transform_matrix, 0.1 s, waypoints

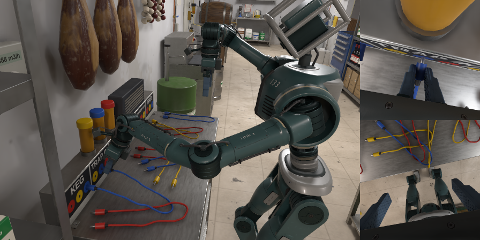R 351 -15 320, 0 0 -100, 0 -100 0, 110. L 666 227 67, 40 0 -92, 0 -100 0, 16. Base. Camera 273 1003 647, 16 -90 -42, -98 -19 3
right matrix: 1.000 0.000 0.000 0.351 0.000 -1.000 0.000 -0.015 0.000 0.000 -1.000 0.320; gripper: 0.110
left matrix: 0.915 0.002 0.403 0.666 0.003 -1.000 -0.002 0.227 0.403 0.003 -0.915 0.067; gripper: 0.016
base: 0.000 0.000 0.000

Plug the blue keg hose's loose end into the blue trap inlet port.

right matrix: 1.000 0.000 0.000 0.352 0.000 -1.000 0.000 -0.015 0.000 0.000 -1.000 0.320
left matrix: 0.911 0.003 0.412 0.681 0.005 -1.000 -0.002 0.227 0.412 0.004 -0.911 0.066; gripper: 0.000
